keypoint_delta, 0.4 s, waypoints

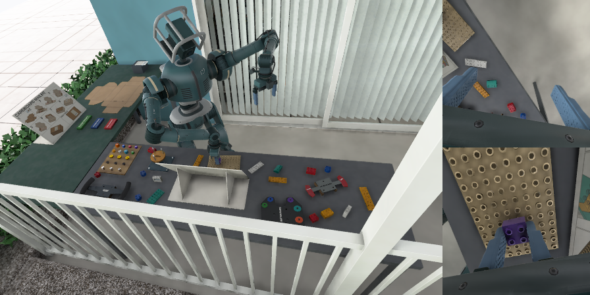R -161 1091 975, 0 100 0, -11 0 -99, 30. L 131 790 1115, -2 100 -1, 84 2 54, 110. Base. Camera 1129, -9 71 70, 99 13 0

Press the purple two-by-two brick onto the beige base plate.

R499506501497501470503501529 L500500500 B500500500
